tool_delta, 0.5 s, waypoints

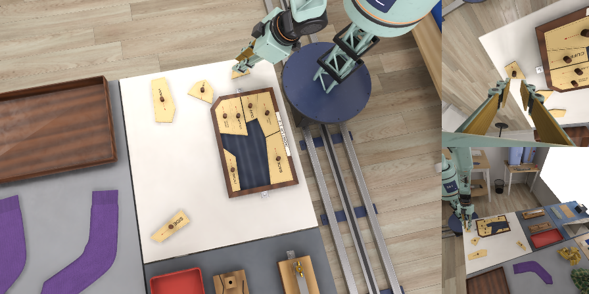R 85 962 574, -42 90 12, -28 0 -96, 30. Base. Camera 1033, 2 96 27, 100 -2 0

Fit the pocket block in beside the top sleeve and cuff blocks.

R512493531499500498500 B500500500
